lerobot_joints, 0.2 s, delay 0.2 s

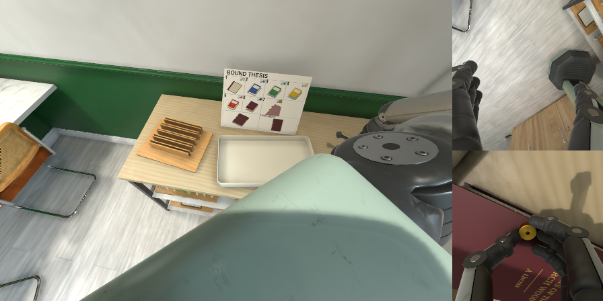R joints 55 100 -114 80 -32 15 141, 161 -724 833, 1 0 -100, 43 -90 0, 22, tips 0 -19 145, 23 11 145, 0 21 147, -23 11 144. L joints 138 11 120 106 38 35 -121, 389 578 1132, 0 0 -100, 0 -100 0, 126, tips 0 76 145, 23 -74 147, 0 -74 147, -23 -74 147. Torso joints 839. Base. Head -32 58. Camera 111 -37 1551, 45 -27 -85, -52 -85 0
{"right_j1.pos": 55.0, "right_j2.pos": 100.3, "right_j3.pos": -113.6, "right_j4.pos": 80.1, "right_j5.pos": -32.4, "right_j6.pos": 14.5, "right_j7.pos": 140.6, "right_grip.pos": 18, "right_thumb_x.pos": 0.0, "right_thumb_y.pos": -18.9, "right_thumb_z.pos": 145.3, "right_index_x.pos": 23.0, "right_index_y.pos": 10.8, "right_index_z.pos": 145.3, "right_middle_x.pos": 0.0, "right_middle_y.pos": 21.0, "right_middle_z.pos": 146.8, "right_ring_x.pos": -23.0, "right_ring_y.pos": 11.5, "right_ring_z.pos": 144.1, "left_j1.pos": 137.8, "left_j2.pos": 11.1, "left_j3.pos": 120.0, "left_j4.pos": 106.0, "left_j5.pos": 38.5, "left_j6.pos": 34.9, "left_j7.pos": -120.8, "left_grip.pos": 100, "left_thumb_x.pos": 0.0, "left_thumb_y.pos": 75.7, "left_thumb_z.pos": 144.9, "left_index_x.pos": 23.0, "left_index_y.pos": -74.1, "left_index_z.pos": 146.5, "left_middle_x.pos": 0.0, "left_middle_y.pos": -74.1, "left_middle_z.pos": 146.5, "left_ring_x.pos": -23.0, "left_ring_y.pos": -74.1, "left_ring_z.pos": 146.5, "t1.pos": 838.8, "forward.pos": 0.0, "left.pos": 0.0, "turn_left.pos": 0.0, "pan.pos": -31.6, "tilt.pos": 58.3}

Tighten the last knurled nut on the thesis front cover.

{"right_j1.pos": 47.9, "right_j2.pos": 99.6, "right_j3.pos": -107.7, "right_j4.pos": 79.3, "right_j5.pos": -31.5, "right_j6.pos": 16.0, "right_j7.pos": 100.3, "right_grip.pos": 26, "right_thumb_x.pos": 0.0, "right_thumb_y.pos": -25.3, "right_thumb_z.pos": 144.9, "right_index_x.pos": 23.0, "right_index_y.pos": 22.3, "right_index_z.pos": 146.2, "right_middle_x.pos": 0.0, "right_middle_y.pos": 24.3, "right_middle_z.pos": 146.8, "right_ring_x.pos": -23.0, "right_ring_y.pos": 21.4, "right_ring_z.pos": 146.3, "left_j1.pos": 137.8, "left_j2.pos": 11.1, "left_j3.pos": 120.0, "left_j4.pos": 106.0, "left_j5.pos": 38.5, "left_j6.pos": 34.8, "left_j7.pos": -120.8, "left_grip.pos": 100, "left_thumb_x.pos": 0.0, "left_thumb_y.pos": 75.8, "left_thumb_z.pos": 144.9, "left_index_x.pos": 23.0, "left_index_y.pos": -74.1, "left_index_z.pos": 146.5, "left_middle_x.pos": 0.0, "left_middle_y.pos": -74.1, "left_middle_z.pos": 146.5, "left_ring_x.pos": -23.0, "left_ring_y.pos": -74.1, "left_ring_z.pos": 146.5, "t1.pos": 838.8, "forward.pos": 0.0, "left.pos": 0.1, "turn_left.pos": 0.0, "pan.pos": -31.4, "tilt.pos": 58.3}
